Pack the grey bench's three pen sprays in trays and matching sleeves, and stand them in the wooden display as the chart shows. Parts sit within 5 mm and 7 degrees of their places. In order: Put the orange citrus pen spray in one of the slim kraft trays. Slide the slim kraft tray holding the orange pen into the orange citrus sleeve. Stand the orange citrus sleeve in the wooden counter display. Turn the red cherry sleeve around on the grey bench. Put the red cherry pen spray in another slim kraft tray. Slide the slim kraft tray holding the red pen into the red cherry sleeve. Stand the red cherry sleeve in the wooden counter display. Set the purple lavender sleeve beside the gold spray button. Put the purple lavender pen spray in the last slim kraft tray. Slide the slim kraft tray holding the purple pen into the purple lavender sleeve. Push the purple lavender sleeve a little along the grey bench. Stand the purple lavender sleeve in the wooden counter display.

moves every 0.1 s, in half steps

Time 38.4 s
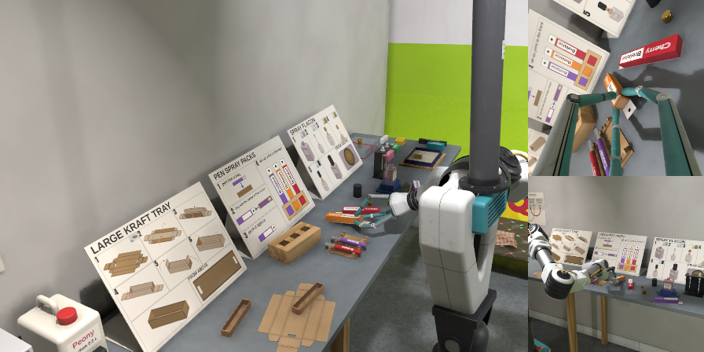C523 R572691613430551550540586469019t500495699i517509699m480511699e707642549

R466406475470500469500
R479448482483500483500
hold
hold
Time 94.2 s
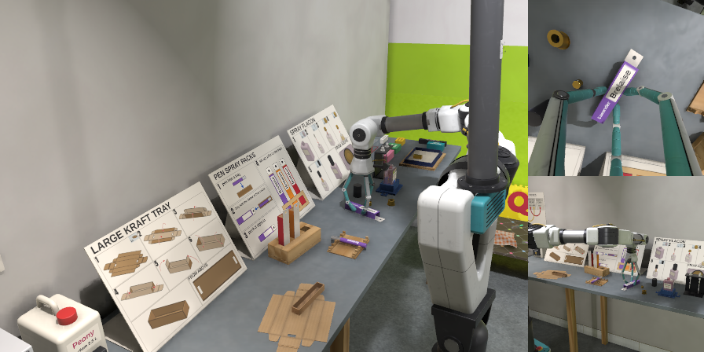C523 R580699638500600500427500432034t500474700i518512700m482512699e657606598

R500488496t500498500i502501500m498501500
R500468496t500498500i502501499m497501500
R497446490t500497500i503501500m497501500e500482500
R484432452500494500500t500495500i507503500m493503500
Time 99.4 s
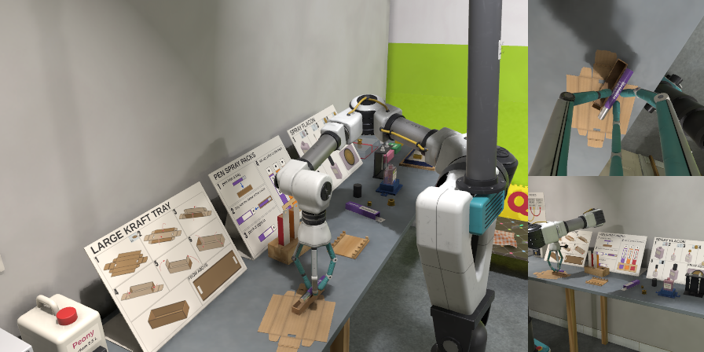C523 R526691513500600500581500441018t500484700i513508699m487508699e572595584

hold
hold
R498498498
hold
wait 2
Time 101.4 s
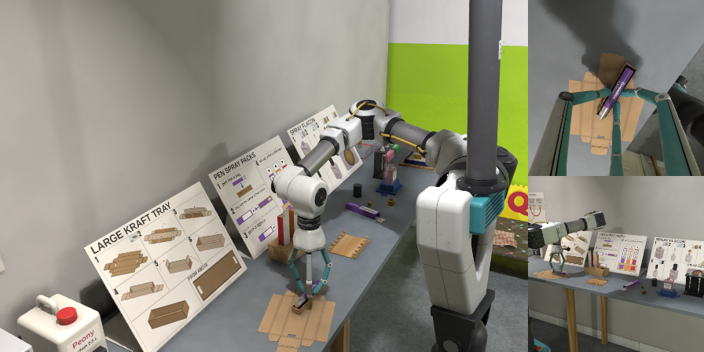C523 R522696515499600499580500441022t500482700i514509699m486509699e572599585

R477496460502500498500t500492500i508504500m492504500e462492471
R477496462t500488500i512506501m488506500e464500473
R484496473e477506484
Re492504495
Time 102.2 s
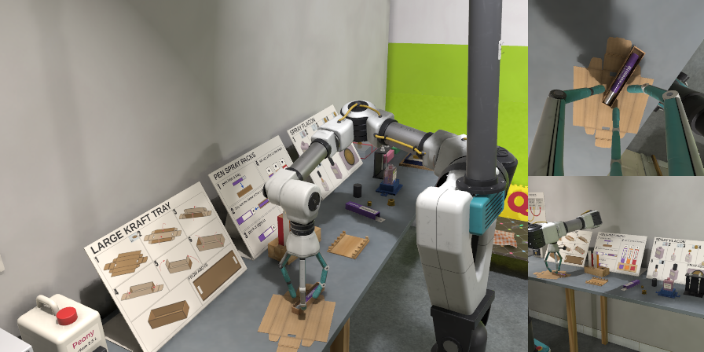C523 R518696508500600500580500441050t500469700i527516700m473516699e565598580

R500520498t500509500i492495500m507496500
R500524498t500502500i498498500m502499500
R500520498t500505499i495497499m506497499
R500512498t500504500i497498500m502499500
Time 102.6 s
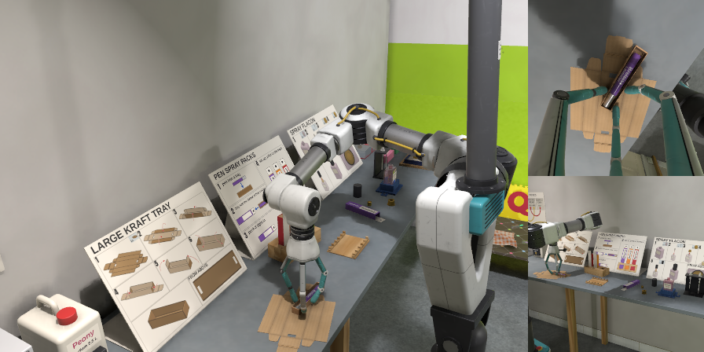C523 R518699509500600500580500441039t500474700i522512700m477513699e565601579

Ri495498500m504498500
Rt500499500m503498501
Rt500503499i497498499m502498500
Rt500504498i497497498m503498499
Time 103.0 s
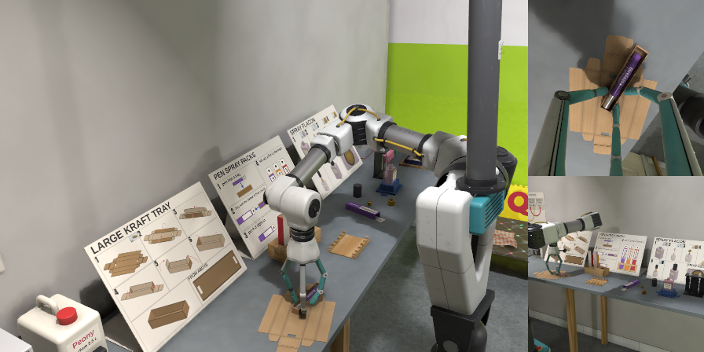C523 R518700509500600500580500441032t500476699i518511700m481511700e565601579

Rt500506499i496497498m503498498
Ri496497499m504497499
Rm503497499
hold
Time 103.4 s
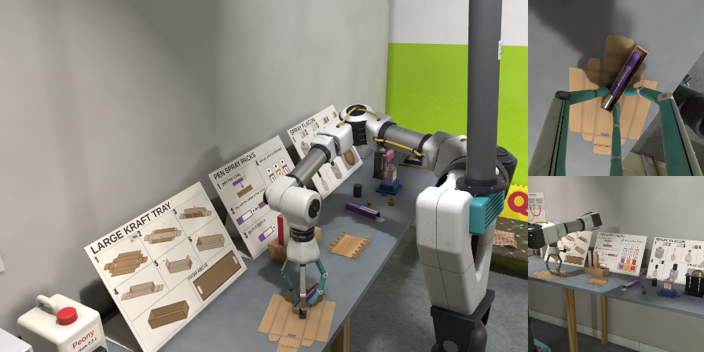C523 R518700509500600500580500441030t500478699i517511699m482511699e565601579

R500494498
R504472500
R511450509500496500500
R541442540500486500500
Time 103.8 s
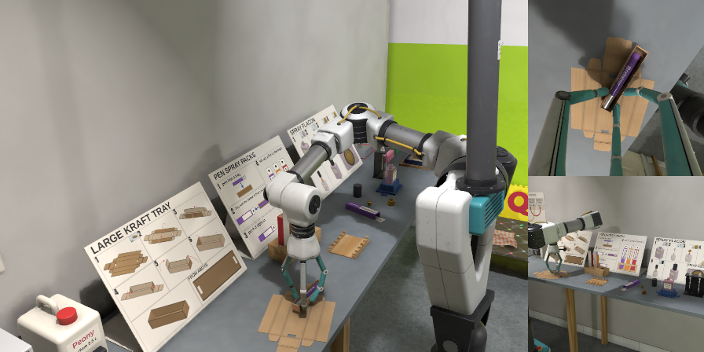C523 R519698509500600500581500441029t500478699i517511699m482511699e566599580

R572452572500474500500
R594466598500466500500e636480580
R605476609500460500500e650486573
R609482611500460498500
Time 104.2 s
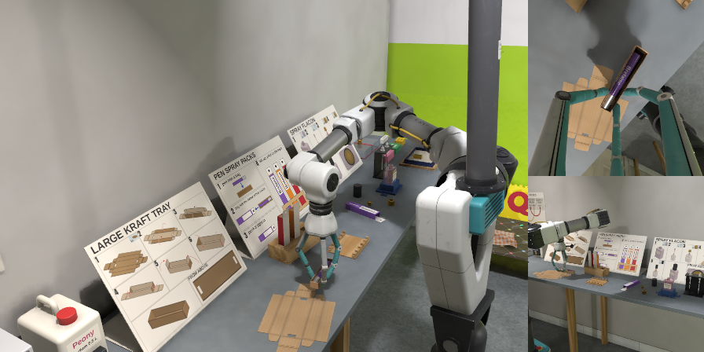C523 R533690525499600499590501457029t500478699i517511699m482511699e587595593

R609486610500460498500
R607484609500460498500
R607486609502460498500e692512528
R609488610502460498500e696516510
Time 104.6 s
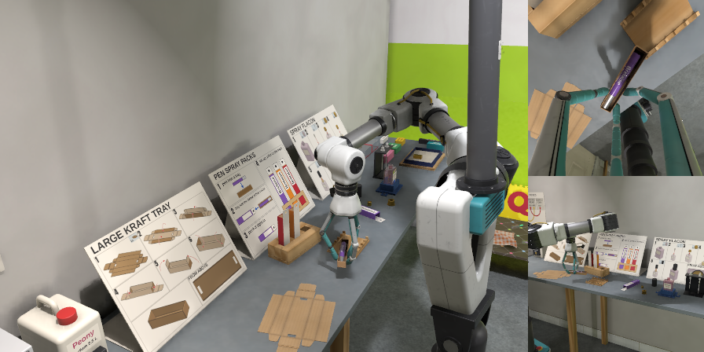C523 R552687545499600499598500480029t500478699i517511699m482511699e619597601

R609492610502458498500e693522492
R607498611500458498500
R607502611500458498500
R609508611500460498500
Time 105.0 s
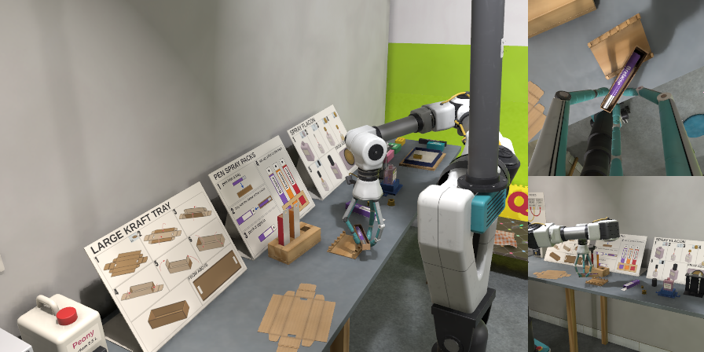C523 R572687566500600498600500505029t500478699i517511699m482511699e653602598

R607508611502460498500
R607508611502460498500
R607508609502458498500
R607508609500460500500e606542429
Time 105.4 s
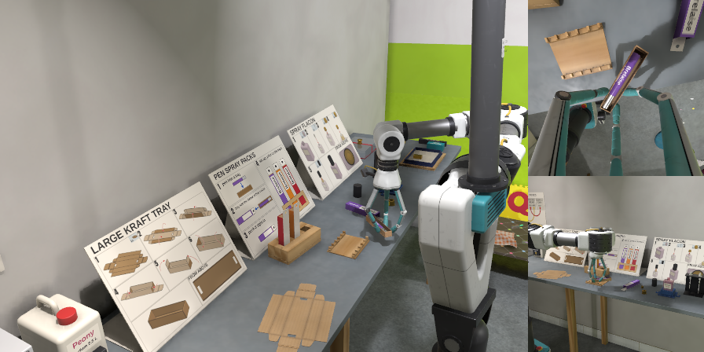C523 R591689586500600498596500529029t500478699i517511699m482511699e679609587

R602508605500462500500e586536433
R585506585502468500500e563530447
R563502563502474498500e539520465
R535500533
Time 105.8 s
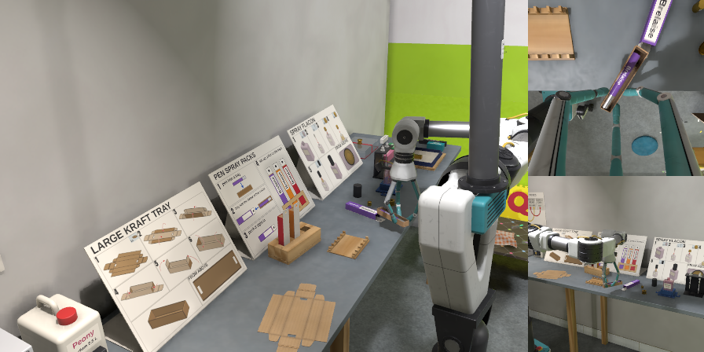C523 R606690602500600498588501548029t500478699i517511699m482511699e691615578

hold
R502498502
hold
hold
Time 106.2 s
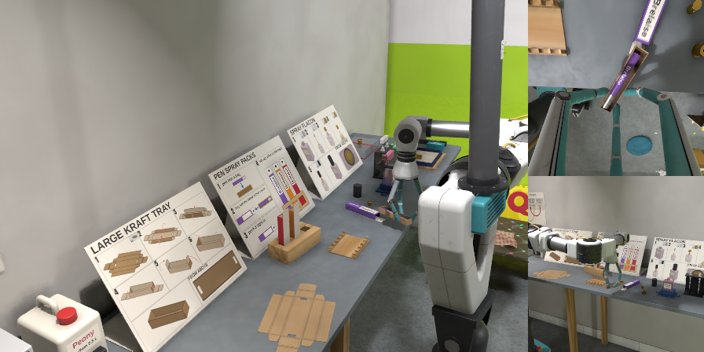C523 R608691604501600498586500550029t500478699i517511699m482511699e692615577

hold
hold
R500516502
R497534508500500502500
R497546508
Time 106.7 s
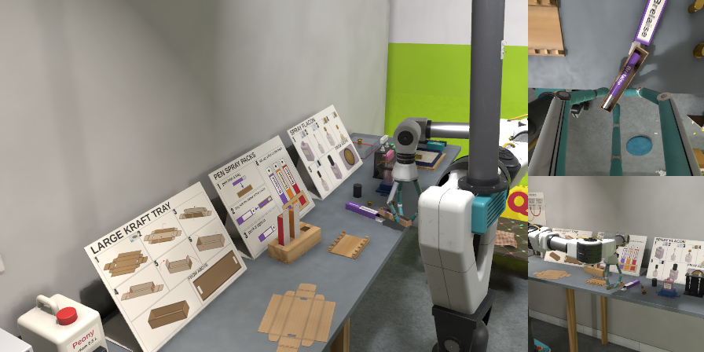C523 R608693605501600498586500550029t500478699i517511699m482511699e692615578

R498542506
R493528507
R489512511
R485502507
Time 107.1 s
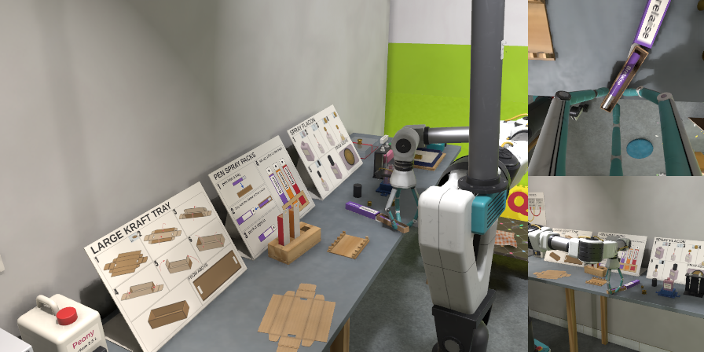C523 R607700607500600498586501550029t500478699i517511699m482511699e690615579

R486498501500498500500
R494496505500490500500
R498496518500480500500
R497496534500472502500
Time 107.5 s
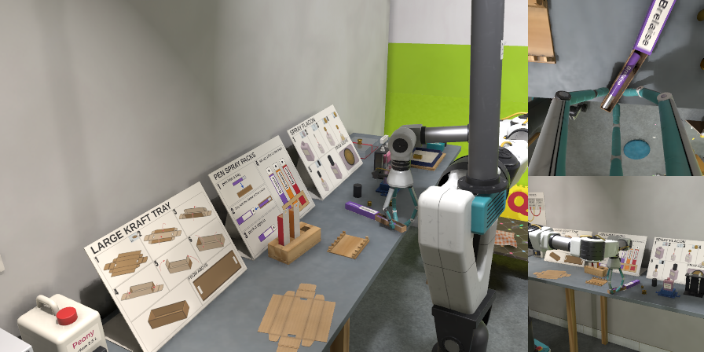C523 R606700609500600498584501555029t500478699i517511699m482511699e688614581

R490498545502470502500
R480500552504478502500
R467500553504486502500
R460498551
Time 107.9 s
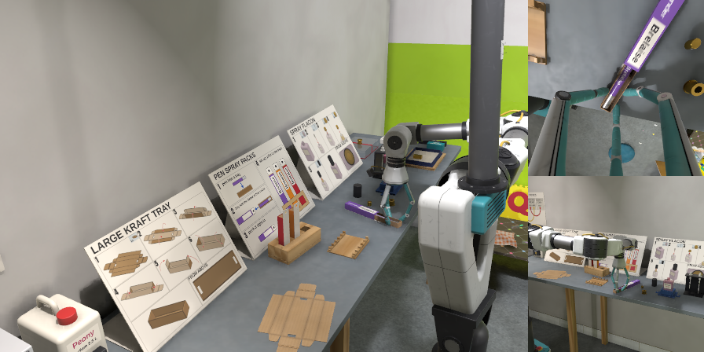C523 R602700618499600499575501566029t500478699i517511699m482511699e684613584

R460498545
R473498530
hold
R496496502
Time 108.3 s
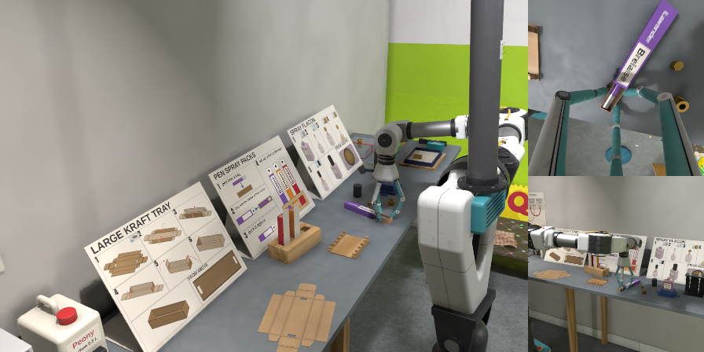C523 R597700625499600499574501567029t500478699i517511699m482511699e678611588

hold
R500496496502500500500
hold
hold
